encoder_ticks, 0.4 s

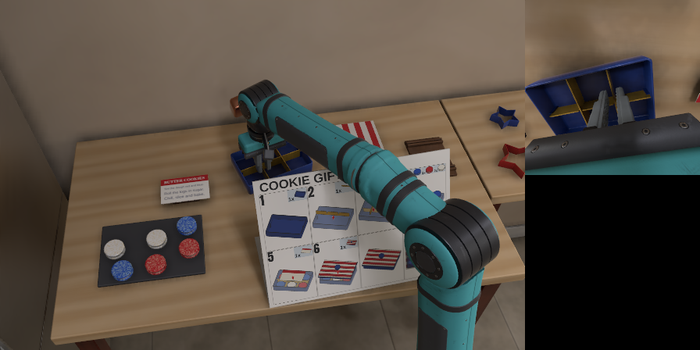R joints -37 7 95 0 77 11, 595 404 41, 0 0 -100, -43 90 0, 14. Base. Camera -325 347 1088, 65 4 -76, 3 -100 -3
1626,2132,3132,2048,2926,2177,14,0,0,2048

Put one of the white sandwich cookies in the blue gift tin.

1547,2104,3116,2048,2971,2255,59,0,0,2048
